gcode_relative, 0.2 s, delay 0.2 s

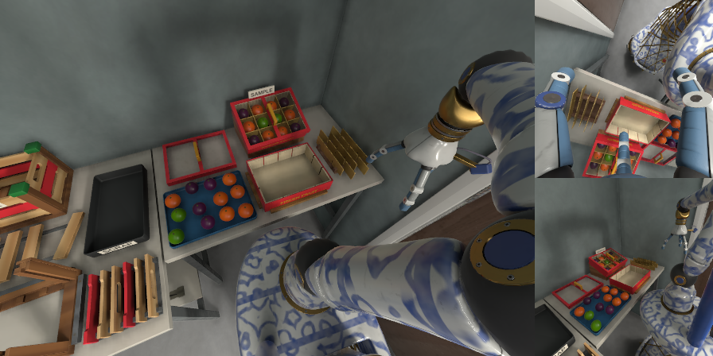R 195 -265 251, 0 0 -100, 0 100 0, 142, tips 0 -82 147, 71 41 147, -71 41 147. Base. Head -16 56. Camera 8 131 672, 54 -15 -83, -27 -96 0

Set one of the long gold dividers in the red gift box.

G91 G1 X20.5 Y-1.3 Z-9.1 A0.0 B0.1 C0.4 S122.8
M100 (thumb) 0.0 8.3 0.1
M100 (index) -6.7 -4.0 0.2
M100 (middle) 6.7 -4.0 0.2
